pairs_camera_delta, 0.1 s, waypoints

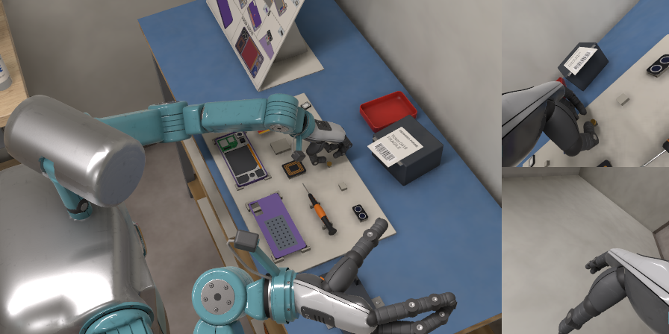R 182 111 798, 83 -53 14, 52 66 -54, 96, tips 15 -12 123, 21 106 124, 4 106 125. L 184 -17 1636, 9 62 78, -92 34 -17, 8, tips 17 -31 106, 18 -63 108, 7 -43 74. Base. Camera 1305, -9 -63 -78

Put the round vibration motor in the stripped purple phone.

R: position x=+0 y=+0 z=+0 | L: position x=+0 y=+3 z=+3 rotation rx=+0.0 ry=+0.1 rz=-0.1 thumb thumb_x=+0 thumb_y=+0 thumb_z=+0 index index_x=+0 index_y=+0 index_z=+0 middle middle_x=+0 middle_y=+0 middle_z=+0 | base forward=+0 left=+1 turn_left=+0.0
